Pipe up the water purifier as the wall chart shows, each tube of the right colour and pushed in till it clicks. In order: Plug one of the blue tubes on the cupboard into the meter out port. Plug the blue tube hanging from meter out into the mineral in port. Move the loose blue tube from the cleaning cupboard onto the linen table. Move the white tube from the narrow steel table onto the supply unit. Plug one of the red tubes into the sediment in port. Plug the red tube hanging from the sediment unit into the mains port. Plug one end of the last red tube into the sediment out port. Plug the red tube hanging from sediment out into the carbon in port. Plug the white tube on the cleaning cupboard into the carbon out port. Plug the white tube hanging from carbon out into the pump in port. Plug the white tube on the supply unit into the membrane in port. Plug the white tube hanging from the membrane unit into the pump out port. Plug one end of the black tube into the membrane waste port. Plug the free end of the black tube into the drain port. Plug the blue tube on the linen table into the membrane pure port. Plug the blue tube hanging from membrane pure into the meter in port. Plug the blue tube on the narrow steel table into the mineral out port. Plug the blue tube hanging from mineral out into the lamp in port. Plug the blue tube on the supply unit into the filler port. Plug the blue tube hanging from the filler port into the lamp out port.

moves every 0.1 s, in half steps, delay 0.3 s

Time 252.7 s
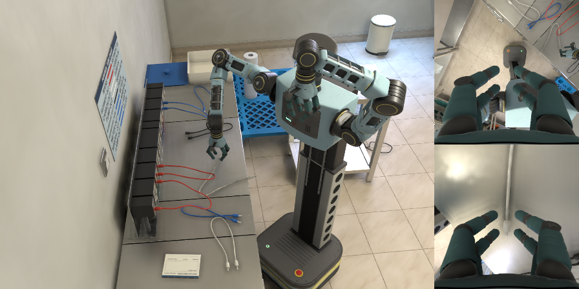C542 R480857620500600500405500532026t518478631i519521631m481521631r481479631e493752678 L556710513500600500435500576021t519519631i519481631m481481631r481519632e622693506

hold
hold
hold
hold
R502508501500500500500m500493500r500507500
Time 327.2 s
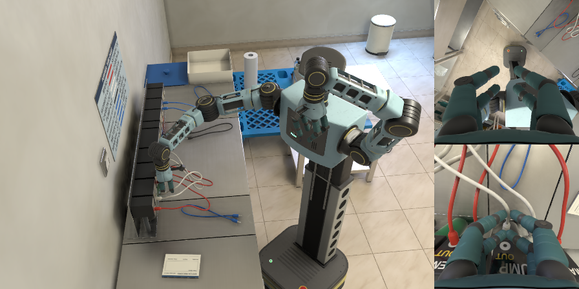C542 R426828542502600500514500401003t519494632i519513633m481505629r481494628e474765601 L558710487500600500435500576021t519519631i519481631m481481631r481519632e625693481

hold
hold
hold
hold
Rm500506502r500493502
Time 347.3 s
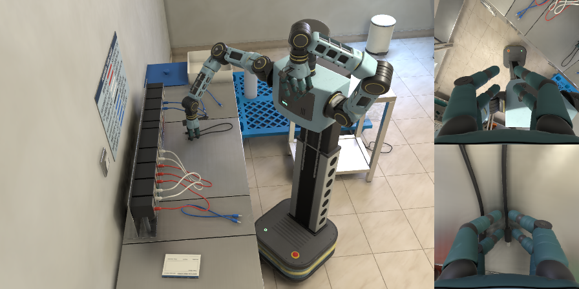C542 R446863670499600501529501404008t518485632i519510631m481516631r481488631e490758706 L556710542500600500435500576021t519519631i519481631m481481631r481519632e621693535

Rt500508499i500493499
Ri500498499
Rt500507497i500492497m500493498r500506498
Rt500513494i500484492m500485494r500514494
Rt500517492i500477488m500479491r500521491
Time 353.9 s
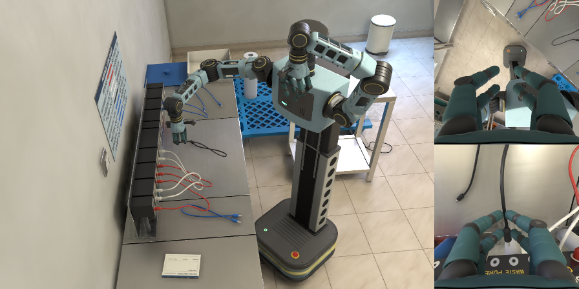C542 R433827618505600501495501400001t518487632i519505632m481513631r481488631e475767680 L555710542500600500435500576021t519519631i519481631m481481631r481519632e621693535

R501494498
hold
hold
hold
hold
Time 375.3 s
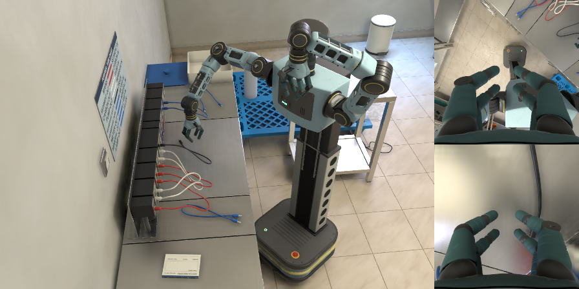C542 R446856660500600500414500449026t518479631i519521631m481521631r481479631e490757705 L555710542500600500435500576021t519519631i519481631m481481631r481519632e621693535

hold
hold
hold
R484498487500494500500
R464496473499488502500
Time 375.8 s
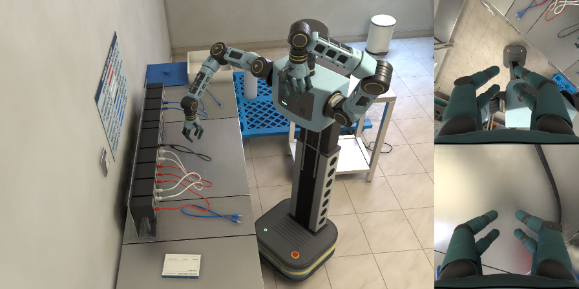C542 R446856660501600500414500449026t518479631i519521631m481521631r481479631e490758705 L555710542500600500435500576021t519519631i519481631m481481631r481519632e621693535

R443494459499482502500
R429494451501478503500
R416496454502474501500e467548440
R413500459501474503500e464544432
R421500470501478503500
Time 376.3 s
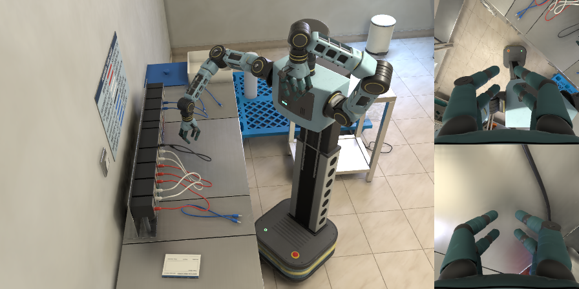C542 R440856656500600500417500444027t518479631i519521631m481521631r481479631e488762702 L555710542500600500435500576021t519519631i519481631m481481631r481519632e621693535

R436500479501482503500
R461500488501488503500
hold
hold
hold
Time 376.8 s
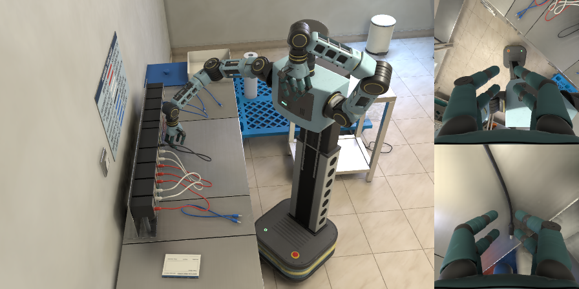C542 R422856649501600500429501430026t518479631i519521631m481521631r481479631e480771688 L555710542500600500435500576021t519519631i519481631m481481631r481519632e621693535

hold
hold
hold
R504514502500506500500
R504528505498512499500
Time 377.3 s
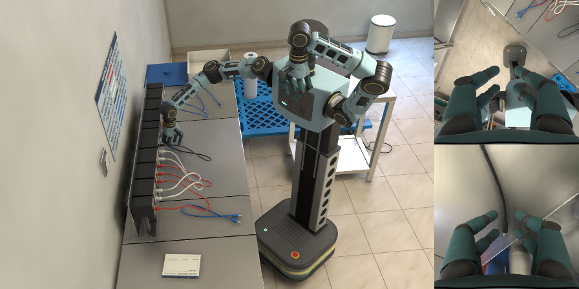C542 R420857648500600500430500428026t518479631i519521631m481521631r481479631e479772686 L555710542500600500435500576021t519519631i519481631m481481631r481519632e621693535

R504540505
R504540502499506502500
R504528500
hold
hold
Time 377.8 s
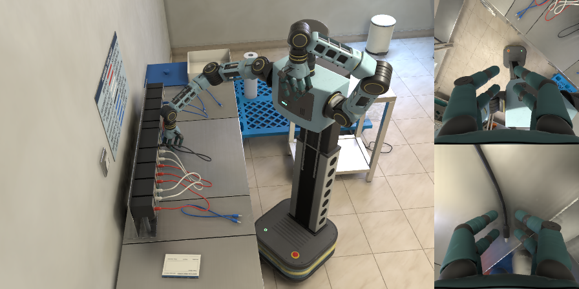C542 R420862648500600499427500432026t518479631i519521631m481521631r481479631e480774685 L555710542500600500435500576021t519519631i519481631m481481631r481519632e621693535

Ri500499500
hold
Rt500507500i500496500m500497501r500503501
Rt501506501i500497501m500493499r500506499
Rt501505502
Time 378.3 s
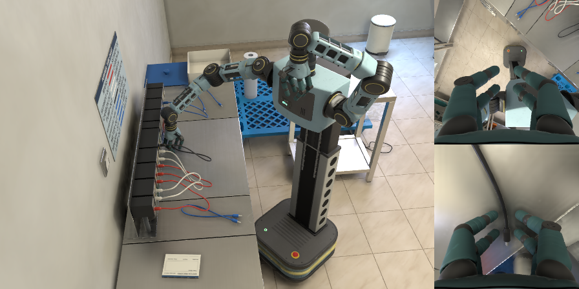C542 R420863649500600500426499432026t518479631i519522631m481521631r481479631e480775684 L556710542500600500435500576021t519519631i519481631m481481631r481519632e621693535

Rt501505501m500494498r500503499
Rt501506500r500502499
Rt501506499i500498500
Rt501506498
R499510497t500503497
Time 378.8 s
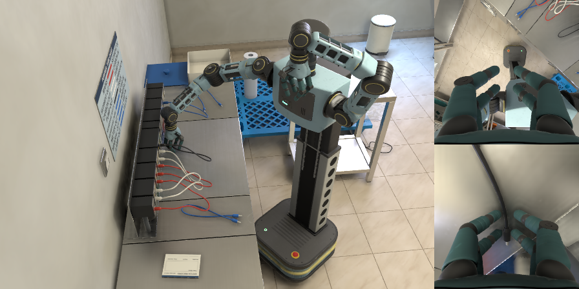C542 R420863649500600500426500432018t519484632i519519632m481515630r481484630e480775684 L556710542500600500435500576021t519519631i519481631m481481631r481519632e621693535

Rt500498498
Rt499495499m500499500
Rt499495501i500501501
hold
Rm500498500r500502500
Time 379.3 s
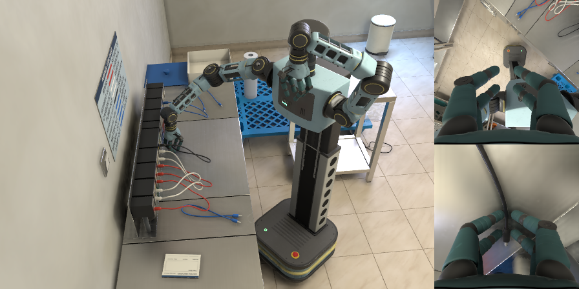C542 R420864648499600499426499432010t519488629i519515630m481515630r481485630e480776684 L555710542500600500435500576021t519519631i519481631m481481631r481519632e621693535

Rt500500502m500497500
Rr500503500
Rt500503501i500496500m500503501r500497501
Rt500504500i500495500
Rt500505500
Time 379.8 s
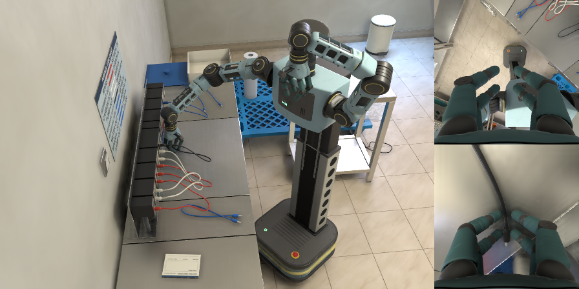C542 R420864648499600499426499433014t518486630i519516631m481514630r481485630e480776684 L556710542500600500435500576021t519519631i519481631m481481631r481519632e621693535

Ri500495500
Rt500504500i500495500
Rt500505500i500495500
Ri500495500
Rt500505500i500494500
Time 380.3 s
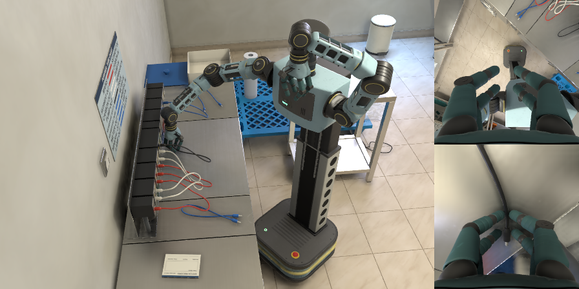C542 R420863649500600499426499432005t518490631i519512631m481516631r481483631e480776684 L556710542500600500435500576021t519519631i519481631m481481631r481519632e621693535

Rt500506499
Rt500507499i500493499
Rt500508499i500492499
Rt500507497i500490496m500494498r500506498
Rt500512494i500482492m500486495r500514496
Rt500517491i500475487m500479492r500520492
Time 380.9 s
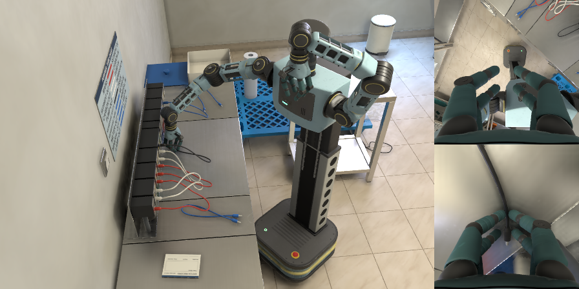C542 R420863649500600499426499432003t518492633i519511633m481517631r481483631e480775684 L556710542500600500435500576021t519519631i519481631m481481631r481519632e621693535

hold
hold
hold
R514486496500494500500
R529462489500486500500
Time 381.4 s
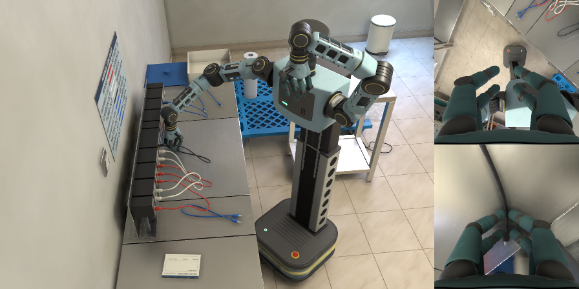C542 R420863648500600499426499432003t518491632i519510632m481512630r481487630e480775684 L556710542500600500435500576021t519519631i519481631m481481631r481519632e621693535

R553440479502466501500
R572430473502446501500
R570412477502432501500
R554394484500428500500
R536382493501426498500
R523382495503426499500
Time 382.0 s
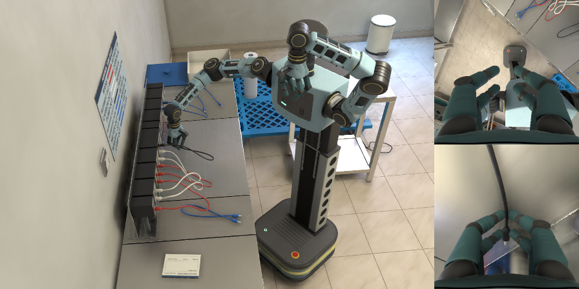C542 R427855645499600500440500420003t518491632i519510632m481511630r481487630e481770691 L555710542501600500435500576021t519519631i519481631m481481631r481519632e621693535

R500400496503426499500
R477426496503432499500
R455464495501452498500
R444492494
R457506495
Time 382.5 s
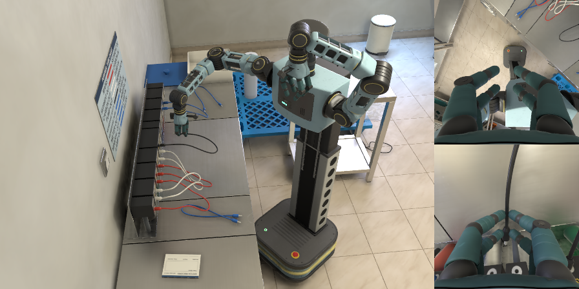C542 R434832643498600501492500400003t518491632i519510632m481511630r481487630e485760699 L555710542500600500435500576021t519519631i519481631m481481631r481519632e621693535

hold
hold
hold
hold
hold
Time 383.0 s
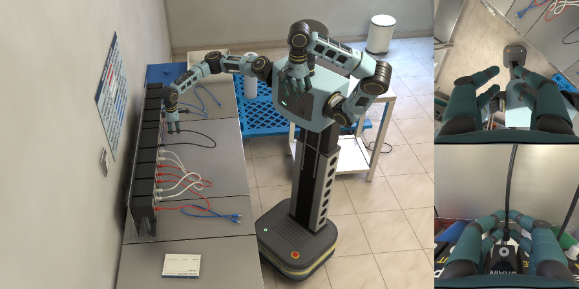C542 R425828642499600500513501401003t518491632i519510632m481511630r481487630e481763693 L555710542500600500435500576021t519519631i519481631m481481631r481519632e621693535

hold
hold
hold
hold
hold
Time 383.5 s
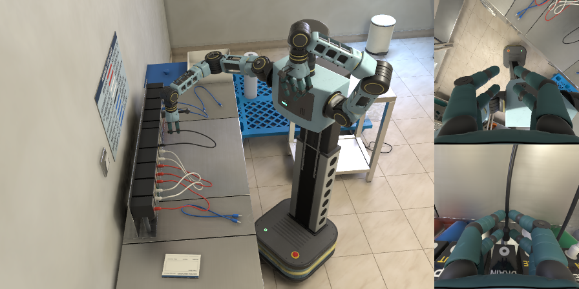C542 R425828642499600501513501401003t518491632i519510632m481511630r481487630e481763694 L555710542500600500435500576021t519519631i519481631m481481631r481519632e621693535

R491494500499502502500
R479492500497504501500
R476492498497504501500
R482496499
R487496499
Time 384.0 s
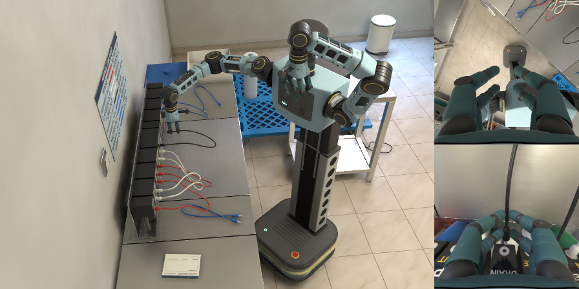C542 R424828642498600500512501401003t518491632i519510632m481511630r481487630e481763693 L555710542500600500435500576021t519519631i519481631m481481631r481519632e621693535

R488496500
hold
R498498499
hold
hold
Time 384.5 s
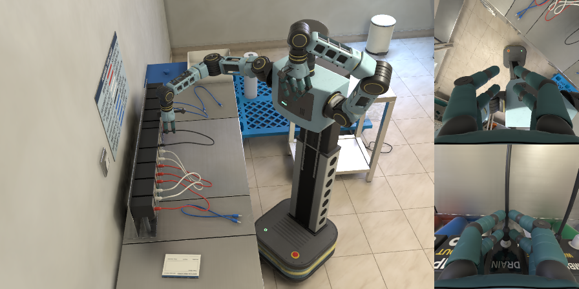C542 R420827642498600499511499401003t518491632i519510632m481511630r481487630e480764691 L555710542500600500435500576021t519519631i519481631m481481631r481519632e621693535

hold
R488500498501500503500t500520490i500472485m500480490r500520491
R476500498t500527483i500462474m500470481r500530482
R471500498t500528482i500461472m500469479r500531480
R474498497r500531480
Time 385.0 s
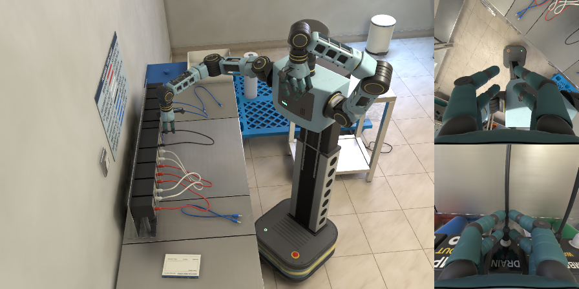C542 R419827642498600499511500401003t518491632i519510632m481511630r481487630e480765690 L555710542500600500435500576021t519519631i519481631m481481631r481519632e621693535

R479500497t500529482i500461472
R487504499t500526485i500464477m500478487r500523487
R495506502t500522488i500469482m500483491r500518491
R502506501500500500500t500518491i500475487m500489495r500512495
Rt500514494i500481491m500495498r500506498
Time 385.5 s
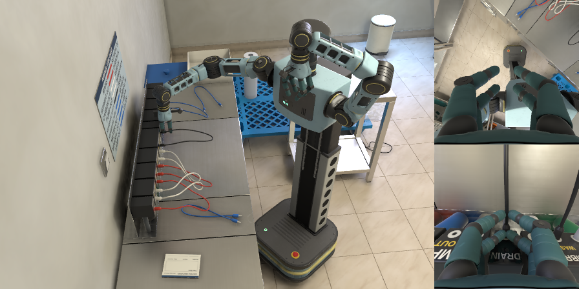C542 R416826642498600500510500401002t518491632i519510632m481506627r481492628e478766686 L557710542500600500435500576021t519519631i519481631m481481631r481519632e621693535

R502506501t500510496i500487495m500501501r500500501
hold
hold
Rr500501500
hold
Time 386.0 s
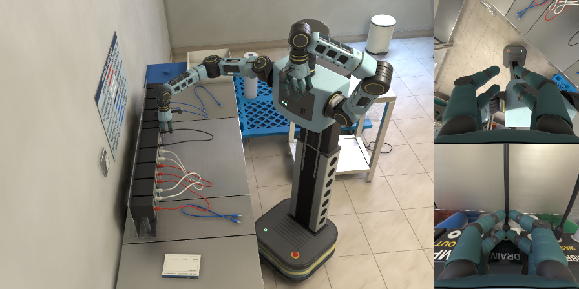C542 R416827642497600500510500401003t519491633i519510632m481507628r481491628e478765687 L555710542500600500435500576021t519519631i519481631m481481631r481519632e621693535

Rm500508501r500493500
Rm500506499r500494499
Rm500506499r500494499
Rm500506498r500494498
Rm500508500r500494498
Rm500509502r500492501
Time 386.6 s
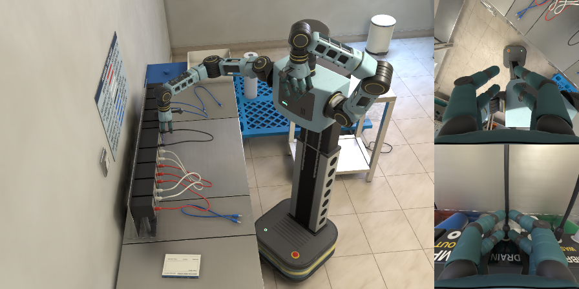C542 R416827642497600500510500401003t518491633i519511633m481511628r481487628e478766687 L556710542500600500435500576021t519519631i519481631m481481631r481519632e621693535

Rm500505503r500496503
Rm500501502r500501502
Rm500500502r500502502
Rr500500502
hold
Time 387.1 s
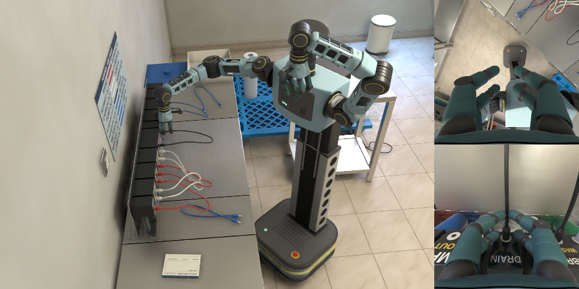C542 R416827642498600500510500401003t518491633i519511633m481521629r481479627e478766687 L555710542500600500435500576021t519519631i519481631m481481631r481519632e621693535

Rr500499502
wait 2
R504498500
R511498501
R515498502
R518500501
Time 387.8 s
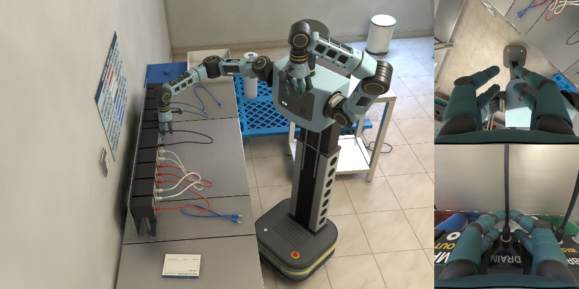C542 R416827642498600500510500401003t518491633i519511633m481521631r481479631e478766687 L555710542500600500435500576021t519519631i519481631m481481631r481519632e621693535

R517498502
hold
R513496501
hold
hold
